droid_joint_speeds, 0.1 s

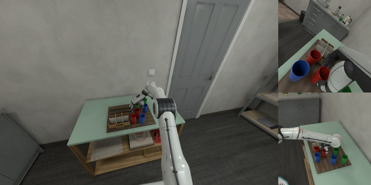R joints 5 52 56 7 98 -138, 733 74 106, 0 0 -100, -9 100 0, 46, tips 22 33 176, 34 100 178, 9 100 178, -14 57 90, -30 56 80. Torso joints 502. Camera 32 145 770, 84 -11 -54, -13 -99 0

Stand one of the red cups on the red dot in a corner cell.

[0.00, -0.08, -0.10, -0.10, 0.19, 0.03, 0.77, 0.000, 0.000, 0.000, 0.000, 0.000, 0.000, 0.000, 0.000, 0.000, 0.000, 0.000, 0.000, 0.000, 0.000, 0.000, 0.000]
